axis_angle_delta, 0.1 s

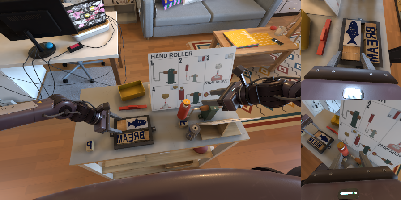R 421 -290 215, 51 44 -74, 64 -77 -1, 54. L 440 101 33, 0 -60 -80, -100 -1 0, 64. Base. Head -8 56. Camera 124 -10 693, 55 -8 -83, -14 -99 0

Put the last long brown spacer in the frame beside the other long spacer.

right position: 0.0 0.0 0.0
left position: 0.0 -0.1 -0.1; rotation: -0.50 0.52 -0.69 0.2; gripper: 6.7
base: 0.0 0.0 0.0
